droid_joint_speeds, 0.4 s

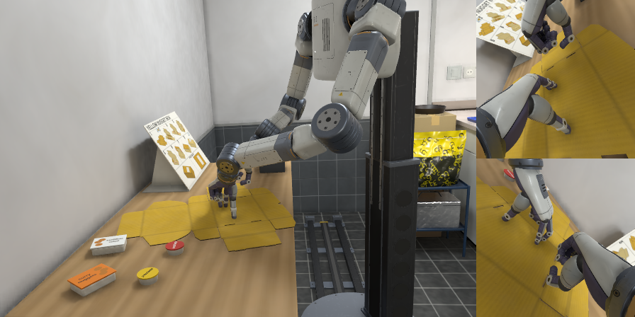R joints 6 30 -56 107 -20 -57 61, 423 -87 853, 18 0 -98, 97 16 17, 0, tips 17 26 106, 20 35 72, 6 44 74, -10 41 66, -22 39 59. L joints 30 22 -61 74 68 -47 -51, 472 24 815, 1 -2 -100, -17 99 -2, 92, tips 15 7 125, 23 -99 127, 6 -102 124, -9 -40 62, -21 -39 57. Torso joints 875. Base. Camera 633 1199 1275, -17 -96 -24, -98 19 -7

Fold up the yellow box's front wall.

[-0.08, 0.09, 0.01, 0.41, 0.02, -0.29, -0.08, 1.00, 0.000, 0.000, 0.000, 0.000, 0.000, 0.000, 0.000, 0.000, 0.000, 0.000, 0.000, 0.000, 0.000, 0.000, 0.000, 0.00, 0.00, 0.00, -0.01, 0.01, 0.00, -0.01, 0.19, 0.001, -0.003, -0.001, 0.000, 0.003, -0.002, -0.001, 0.003, 0.000, 0.000, 0.000, -0.007, -0.001, -0.001, -0.007, 0.000, 0.000, 0.000, 0.000]
